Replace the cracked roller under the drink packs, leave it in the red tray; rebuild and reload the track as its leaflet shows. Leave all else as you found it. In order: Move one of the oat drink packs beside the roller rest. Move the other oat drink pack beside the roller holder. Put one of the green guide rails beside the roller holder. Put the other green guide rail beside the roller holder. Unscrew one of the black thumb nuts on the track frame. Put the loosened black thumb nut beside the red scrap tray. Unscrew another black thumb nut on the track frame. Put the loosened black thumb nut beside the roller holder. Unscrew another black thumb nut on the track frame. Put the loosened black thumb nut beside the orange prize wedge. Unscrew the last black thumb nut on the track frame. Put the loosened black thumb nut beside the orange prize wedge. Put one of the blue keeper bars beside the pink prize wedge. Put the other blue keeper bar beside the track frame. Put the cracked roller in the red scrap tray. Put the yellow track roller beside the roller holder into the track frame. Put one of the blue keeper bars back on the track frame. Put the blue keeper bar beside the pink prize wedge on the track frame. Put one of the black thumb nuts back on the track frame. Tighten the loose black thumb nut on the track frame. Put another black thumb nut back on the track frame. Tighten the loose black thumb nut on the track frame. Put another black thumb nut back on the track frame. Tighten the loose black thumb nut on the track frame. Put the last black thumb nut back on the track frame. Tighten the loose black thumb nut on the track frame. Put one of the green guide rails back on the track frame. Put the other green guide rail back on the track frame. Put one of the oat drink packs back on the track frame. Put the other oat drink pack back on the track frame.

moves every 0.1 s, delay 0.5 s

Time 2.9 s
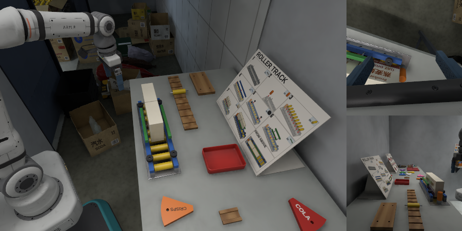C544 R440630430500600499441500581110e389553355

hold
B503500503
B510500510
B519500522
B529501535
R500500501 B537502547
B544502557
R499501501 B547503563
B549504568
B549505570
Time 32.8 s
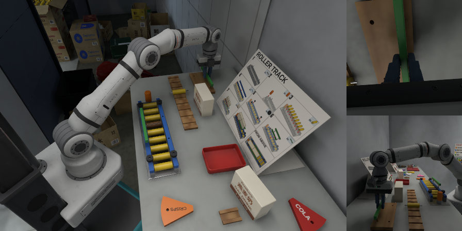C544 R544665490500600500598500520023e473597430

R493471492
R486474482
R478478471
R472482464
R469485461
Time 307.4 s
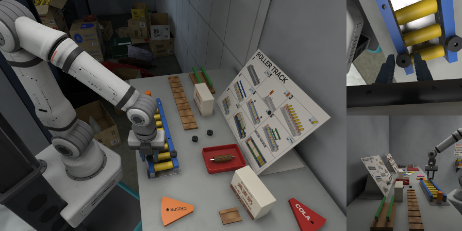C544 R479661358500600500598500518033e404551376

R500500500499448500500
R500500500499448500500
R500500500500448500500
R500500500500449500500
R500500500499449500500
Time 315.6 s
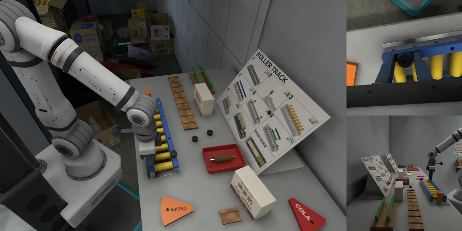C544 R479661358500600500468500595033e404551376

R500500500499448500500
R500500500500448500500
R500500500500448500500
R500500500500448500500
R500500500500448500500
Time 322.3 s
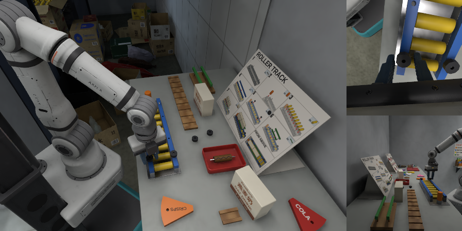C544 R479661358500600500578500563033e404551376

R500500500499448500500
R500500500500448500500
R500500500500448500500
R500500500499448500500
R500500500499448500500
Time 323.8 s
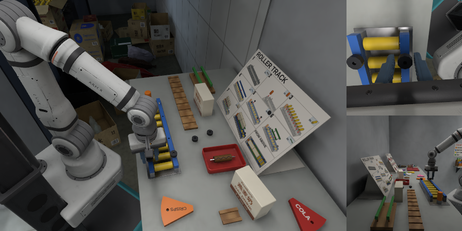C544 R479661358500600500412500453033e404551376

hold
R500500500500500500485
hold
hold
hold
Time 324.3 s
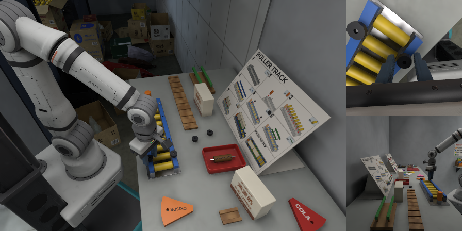C544 R479661358500600500442500419033e404551376

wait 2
R500500500500513500494
R500500500501535500500
R500500500501550500500
R500500500500554500500
R501500501500555500500
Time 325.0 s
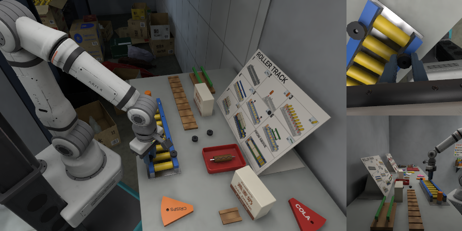C544 R479661358500600500442500419024e404551376

R501500501500556500500
R501500501500556500500
R502500501501555499500
R502500501500555499500
R502500501500556500500
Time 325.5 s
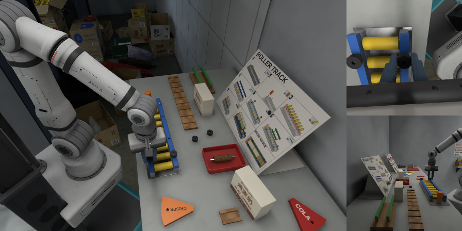C544 R479661358499600500400499491023e404551376

R502500500500556499500
R503500500500555499500
R503500500500555499500
R503500500500556499500
R503500499500556499500
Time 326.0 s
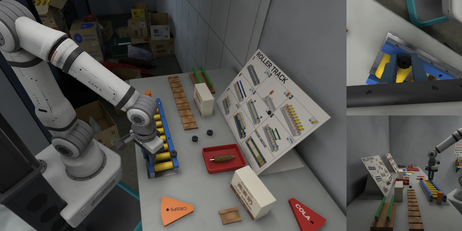C544 R479661358499600500443500582023e404551376

R503500499500555499500
R503500499500555499500
R503500498500556499500
R502500498500556499500
R502500498500555499500
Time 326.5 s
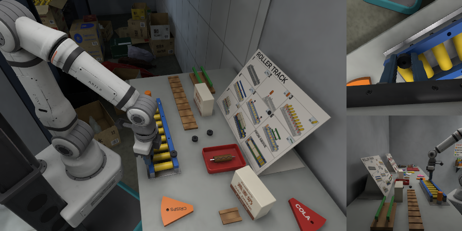C544 R479661358499600500542500591023e404551376

R502500498500555499500
R501500498500556500500
R501500498500556500500
R501500498500555500500
R501500498500555500500
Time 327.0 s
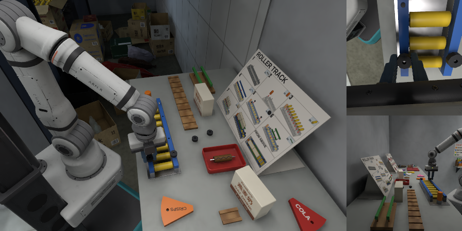C544 R479661358499600500600501509023e404551376

R500500498500556500500
R500500498500543500500
R500500499500521500500
hold
hold
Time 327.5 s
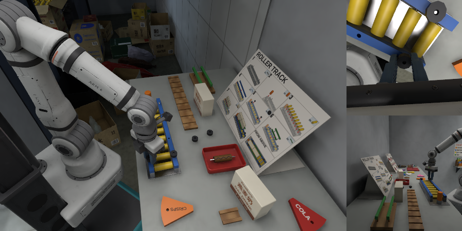C544 R479661358500600500558501418023e404551376

R500500499500499500510
hold
hold
hold
R500500500500497500500
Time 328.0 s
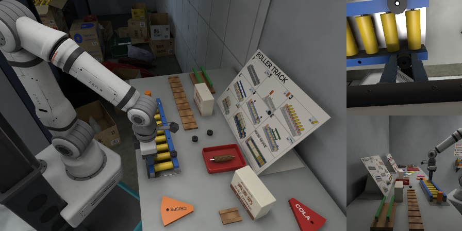C544 R479661358500600500521500402023e404551376

R500500500500478500500
R500500500499459500500
R500500500499450500500
R500500500500448500500
R500500500500448500500
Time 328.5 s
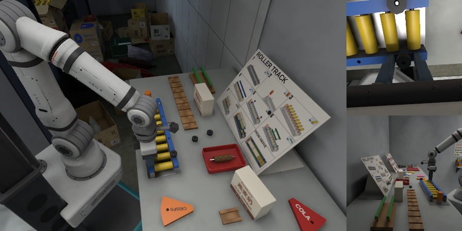C544 R479661358500600500523500403033e404551376

R500500500500448500500
R500500500500448500500
R500500500500448500500
R500500500500448500500
R500500500500448500500
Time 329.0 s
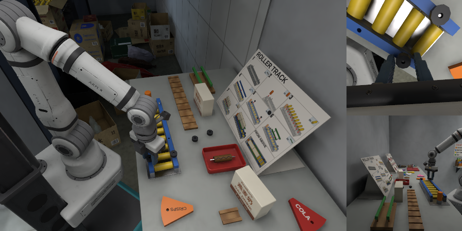C544 R479662358500600500590500457033e404551376

R500499500499448500500
R500499500499448500500
R500500500500448500500
R500500500500448500500
R500500500500448500500
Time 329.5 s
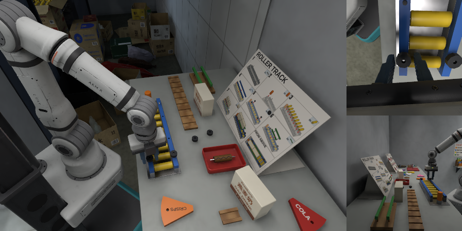C544 R479662358500600500586500551033e404551376

R500500500499448500500
R500500500499449500500
R500500501500448500500
R500500500500448500500
R500500499499448500500
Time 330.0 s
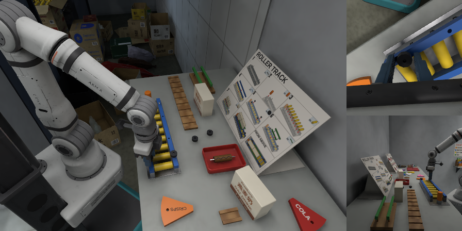C544 R479661358500600500505500600033e404551376

R500500500499448500500
R500500501500448500500
R500500500500448500500
R500499500500452500500
R500499500500470500500
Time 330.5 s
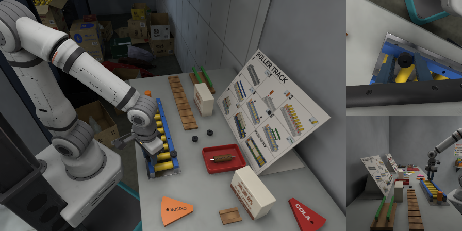C544 R479662358500600500420500560033e404551376

R500500500
hold
R500500500500500500500
hold
R500500500500500500485
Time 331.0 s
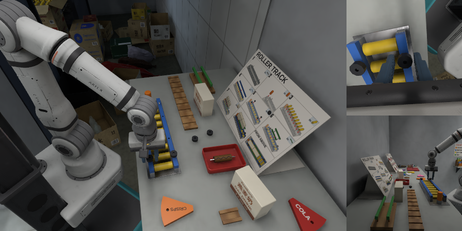C544 R479661358500600500402500480033e404551376

hold
hold
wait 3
R501500500500504500493
R501500500500521500504
R501500500500540500500
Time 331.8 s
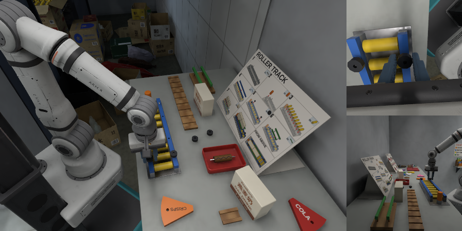C544 R479662358500600500402500478024e404551376

R501500500500548500500
R501500500500550500500
R502500500500551500500
R502500500500551500500
R502500500500551500500
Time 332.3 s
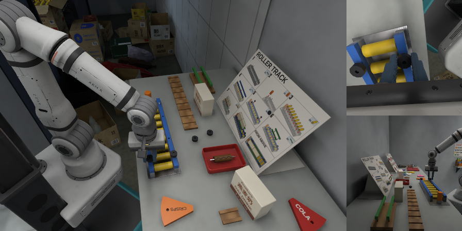C544 R479662358500600500400500509023e404551376

R502500500500551500500
R502500500500550500500
R502500500500550500500
R502500499500551500500
R502500499500551500500
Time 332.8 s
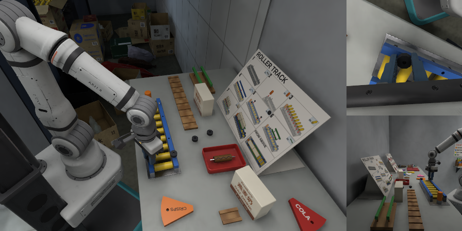C544 R479662358500600500448500586023e404551376

R502500499500551500500
R502500499500551499500
R502500499500550499500
R502500499500550499500
R502500499500551499500
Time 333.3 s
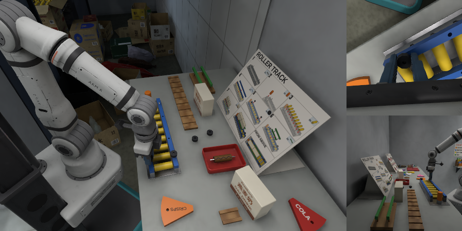C544 R479662358499600500539500592023e404551376

R502500499500551499500
R502500499500551499500
R501500499500550499500
R501500499500546499500
R501500499500541500500
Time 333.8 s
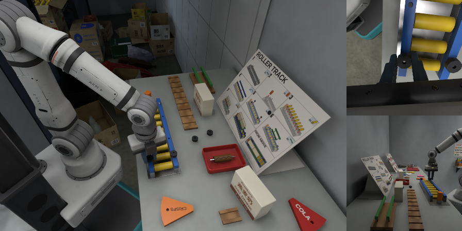C544 R479662358499600500597501523023e404551376

R501500499500534500500
R501500499500526500500
R501500499500516499500
hold
hold
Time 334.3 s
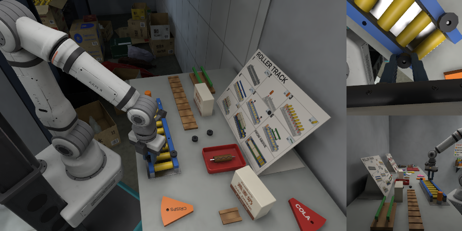C544 R479662358499600500582500442024e404551376

R502500500500501500513
hold
hold
R500500500
R500497500
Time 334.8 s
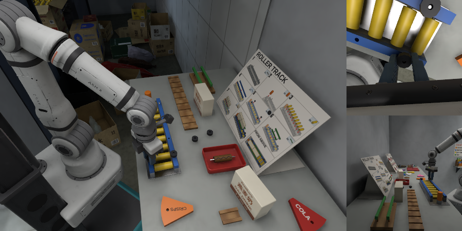C544 R479662358500600500565500424025e404551376

R500486500500496500500
R503476502500490500500
R512476509500477500500
R524482517500464500500
R534490523500456500500
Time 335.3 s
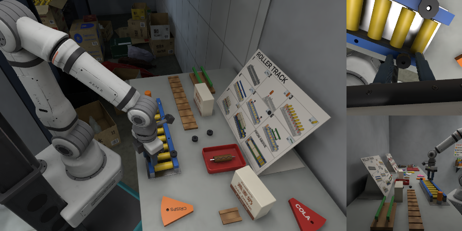C544 R479661358500600500565500424038e404551376

R538496526500453500500
R539501527500451500500
R539503527500451500500
R539504527500451499500
R539506527501451499500
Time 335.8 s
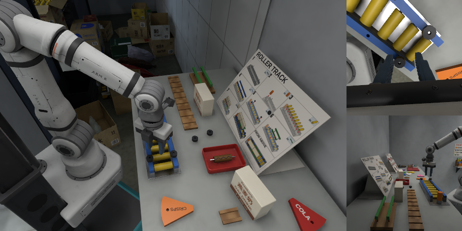C544 R489651364500600500594500465038e406551375

R539507527501451500500
R540507526500451500500
R539508526500451499500
R538510526500451499500
R536513525500452500500
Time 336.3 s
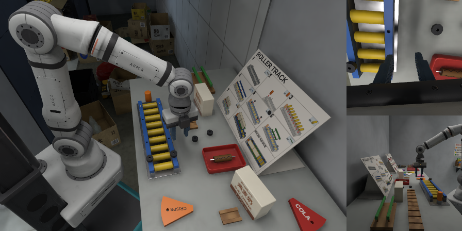C544 R510653379500600500584500554038e427552376

R533516523500454500500
R524520516501462499500
R514521509501473499500
R506514503500485499500
hold
